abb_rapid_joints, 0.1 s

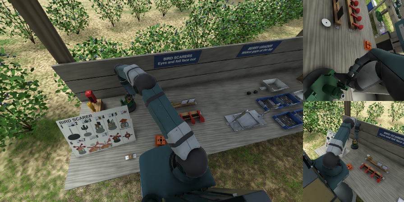R joints -24 62 56 89 157, 591 234 163, 4 28 -96, -72 -66 -22, 0, tips 15 32 125, 22 45 119, 5 45 117. Torso joints 709. Base. Camera 13 160 852, 59 -11 -80, -17 -98 0
MoveAbsJ [-23.8,61.7,55.6,88.6,156.7], vmax, fine, tool0;
g_MoveTo 0.0;
Set_thumb [14.7,31.6,125.1];
Set_index [21.7,44.8,119.3];
Set_middle [5.4,45.4,116.6];
Set_torso [708.7];
Set_base [0.0,0.0,0.0];

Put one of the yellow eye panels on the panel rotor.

MoveAbsJ [-23.5,62.7,54.9,88.4,155.7], vmax, fine, tool0;
Set_thumb [15.7,46.4,120.6];
Set_index [20.0,39.7,116.3];
Set_middle [4.9,40.4,113.2];
